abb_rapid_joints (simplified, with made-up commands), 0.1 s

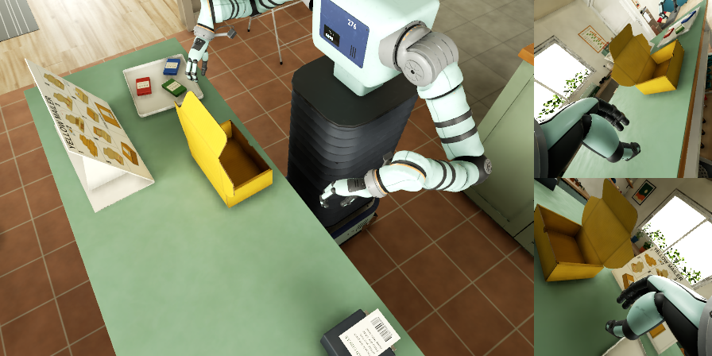R joints 6 52 4 131 78 -84 33, 413 -285 977, 16 7 -99, 89 42 17, 30, tips 13 18 104, 18 61 105, 3 61 105. L joints -6 44 23 130 99 -90 9, 364 332 981, 17 -12 -98, -80 56 -21, 31, tips 13 -17 104, 18 -61 106, 3 -61 105. Torso joints 285. Base. Camera 763 625 1775, -31 -47 -83, -82 57 -1
T_ROB_R: MoveAbsJ [5.6,51.6,3.8,131.0,78.3,-83.9,33.1], v10, fine, tool0;
T_ROB_R: g_MoveTo 30.4;
T_ROB_R: Set_thumb [12.9,17.9,104.3];
T_ROB_R: Set_index [18.1,60.7,105.0];
T_ROB_R: Set_middle [3.3,61.0,105.2];
T_ROB_L: MoveAbsJ [-5.8,44.3,23.1,130.4,98.9,-90.2,9.3], v10, fine, tool0;
T_ROB_L: g_MoveTo 30.9;
T_ROB_L: Set_thumb [12.7,-17.5,104.3];
T_ROB_L: Set_index [17.9,-61.0,105.6];
T_ROB_L: Set_middle [3.2,-60.9,104.9];
Set_torso [285.0];
Set_base [0.0,0.0,0.0];

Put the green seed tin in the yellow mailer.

T_ROB_R: MoveAbsJ [-3.1,49.7,15.0,130.5,90.8,-83.8,17.2], v500, fine, tool0;
T_ROB_R: g_MoveTo 30.2;
T_ROB_R: Set_thumb [12.2,18.2,104.8];
T_ROB_R: Set_index [18.1,60.8,105.5];
T_ROB_R: Set_middle [3.1,61.3,105.4];
T_ROB_L: MoveAbsJ [-5.7,44.2,22.9,130.3,98.7,-90.2,9.2], v10, fine, tool0;
T_ROB_L: g_MoveTo 31.0;
T_ROB_L: Set_thumb [12.8,-17.2,104.3];
T_ROB_L: Set_index [17.9,-60.8,105.4];
T_ROB_L: Set_middle [3.3,-61.5,105.0];
Set_torso [285.8];
